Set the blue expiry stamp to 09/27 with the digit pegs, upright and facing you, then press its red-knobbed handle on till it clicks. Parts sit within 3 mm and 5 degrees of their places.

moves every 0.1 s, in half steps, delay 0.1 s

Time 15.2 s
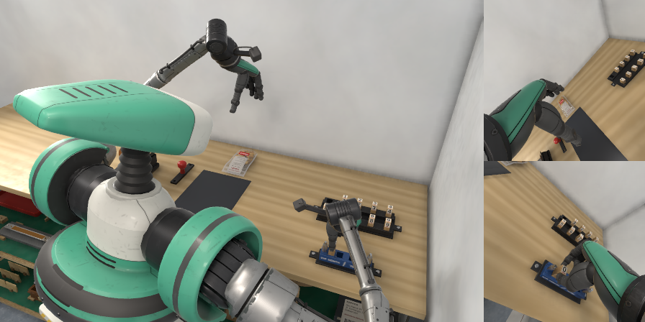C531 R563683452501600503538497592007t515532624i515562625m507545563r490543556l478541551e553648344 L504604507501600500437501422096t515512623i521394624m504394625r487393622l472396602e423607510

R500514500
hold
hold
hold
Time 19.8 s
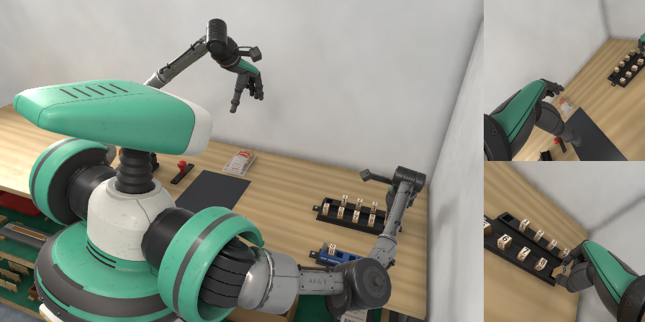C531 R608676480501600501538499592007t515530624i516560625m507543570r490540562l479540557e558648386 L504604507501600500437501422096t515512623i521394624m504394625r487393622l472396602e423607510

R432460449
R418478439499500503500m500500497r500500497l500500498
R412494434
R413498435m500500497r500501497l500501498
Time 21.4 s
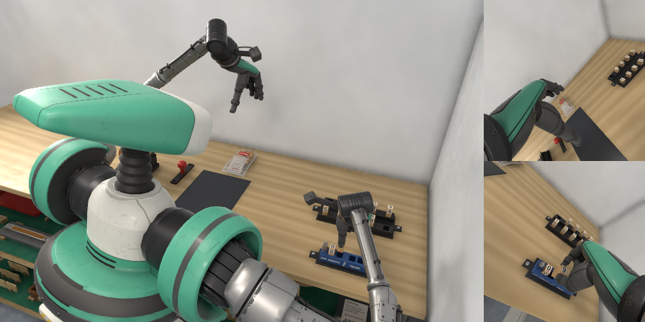C531 R568676450500600501538499593007t516531624i516561626m507545562r490543556l478542551e554646344 L504604507501600500437501422096t515512623i521394624m504394625r487393622l472396602e423607510

hold
hold
R500506500502500499500
R499514503502502499500
R498520501502502499500
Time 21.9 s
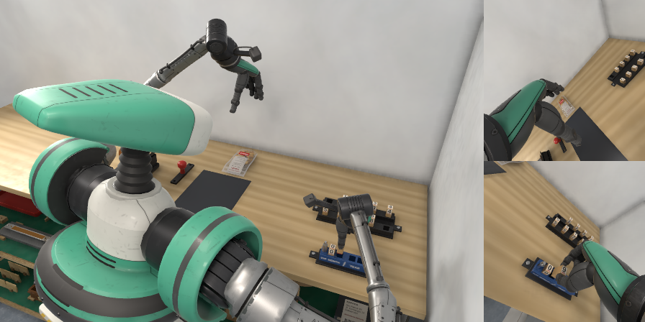C531 R568678450501600502538498592007t516531624i516561626m507545562r490543556l478542551e554646343 L504604507501600500437501422096t515512623i521394624m504394625r487393622l472396602e423607510

R498522501
R500524500
R500526500
R499524498
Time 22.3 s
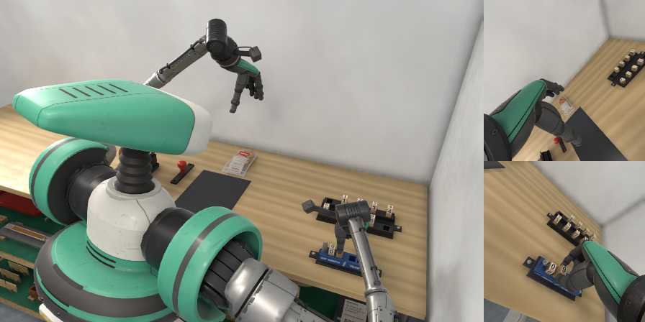C531 R568682450501600502539498592007t516531624i516561626m507545562r490543556l478542551e554647343 L504604507501600500437501422096t515512623i521394624m504394625r487393622l472396602e423607510

R499518498
R500510500
hold
hold
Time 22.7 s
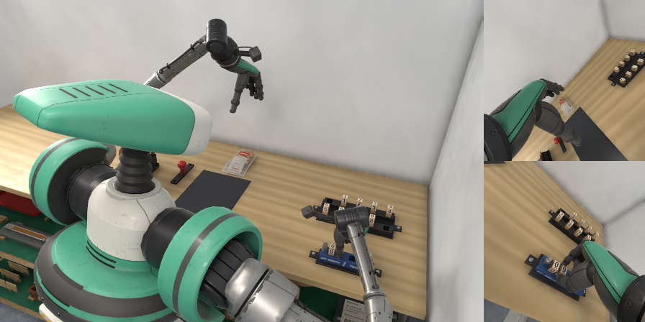C531 R568685450501600502539498592007t516531624i516561626m507545562r490543556l478542551e553648343 L504604507501600500437501422096t515512623i521394624m504394625r487393622l472396602e423607510

hold
R499500498t501506498i501494498
Rt499500500i500499500
R500500500t500499500i500501500
Rt500498500i500501500
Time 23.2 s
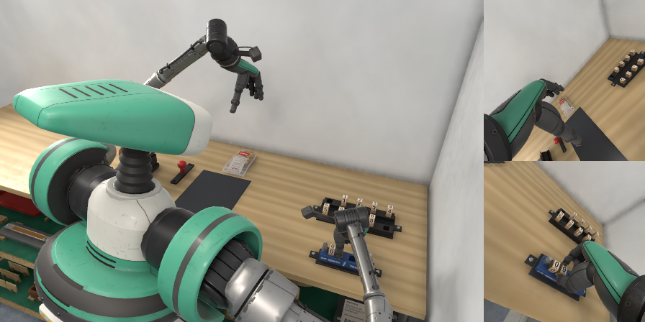C531 R568685450501600502539498592009t515530624i516562626m507545562r490543556l478542551e553648342 L504604507501600500437501422096t515512623i521394624m504394625r487393622l472396602e423607510

R500498500t500498500i500502500
R500494500t500497500i499503500
R500480500t500492500i499509500m500499504r500498504l500499502
R500466500t500494500r500499504l501497503
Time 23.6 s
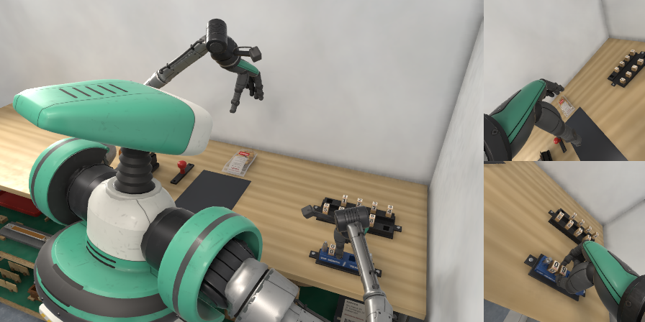C531 R568684450501600502539498592015t515526624i515566626m507544563r490543556l478541552e553647343 L504604507501600500437501422096t515512623i521394624m504394625r487393622l472396602e423607510

R502450506m499499508r500498507l501498505
R508444516m499499507
R523452545i500500499m500500506r500500504
R536470572m500500502r500500502l500500502
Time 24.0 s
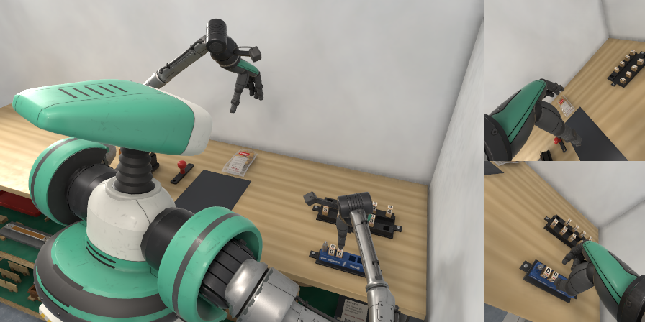C531 R570674454501600502539498592021t515522624i515572626m506543572r490541563l479539557e555649349 L504604507501600500437501422096t515512623i521394624m504394625r487393622l472396602e423607510

R543486594m500500502r500500502
R546496601499500498500m500500502l500500502
R547498603r500500502
R548500600m500501501
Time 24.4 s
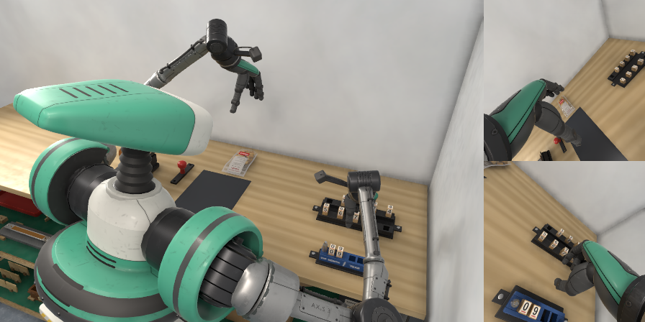C531 R579672473500600501538499592021t515522624i515572625m506543574r490541565l478539559e557655372 L504604507501600500437501422096t515512623i521394624m504394625r487393622l472396602e423607510

R549500599501500497500
R549502599
R546504594501500497500r500499500
R542510585
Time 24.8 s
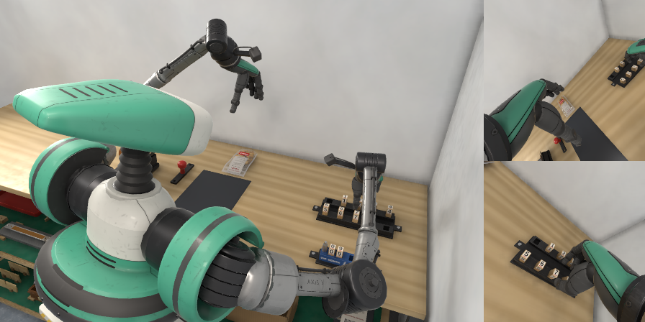C531 R588673490500600500538500593021t515522624i515572625m506544574r490541566l478539559e555652389 L504604507501600500437501422096t515512623i521394624m504394625r487393622l472396602e423607510

R537520569501502497500
R529530555
R519538535
R512544518
